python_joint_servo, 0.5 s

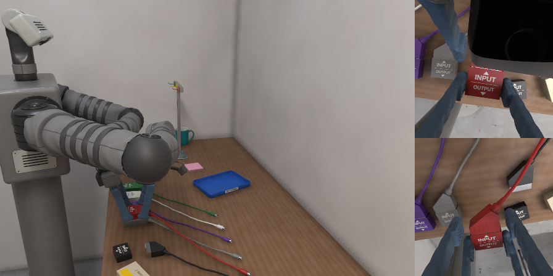R joints 92 63 -105 135 -114 98 53, 299 -240 111, -25 6 -97, -23 -97 0, 70. L joints 72 -22 -93 104 107 -129 155, 248 -227 106, 25 -6 -97, -23 -97 0, 54. Camera 67 -1129 663, 43 84 -33, 89 -45 2
right.servo_j([1.607, 1.106, -1.834, 2.352, -1.983, 1.710, 0.929])
right.gripper.move(0.070)
left.servo_j([1.261, -0.384, -1.631, 1.811, 1.861, -2.245, 2.713])
left.gripper.move(0.054)

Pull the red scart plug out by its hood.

right.servo_j([1.592, 1.106, -1.839, 2.354, -1.995, 1.697, 0.939])
right.gripper.move(0.035)
left.gripper.move(0.039)
